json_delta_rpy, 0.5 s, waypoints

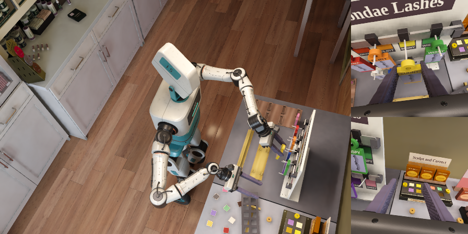R 579 -315 279, 91 -1 -41, -1 -100 0, 63. L 649 -65 300, 60 -1 -80, -2 -100 0, 51. Base. Camera 590 -928 1897, -29 47 -83, 93 35 -13

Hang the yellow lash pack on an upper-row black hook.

{"right": {"position": {"x": 0.0, "y": -0.2, "z": 0.2}}, "left": {"position": {"x": 10.8, "y": 0.4, "z": -4.5}, "grip": 0.38}, "base": {"forward": 0.1, "left": 0.0, "turn_left": 0.0}}
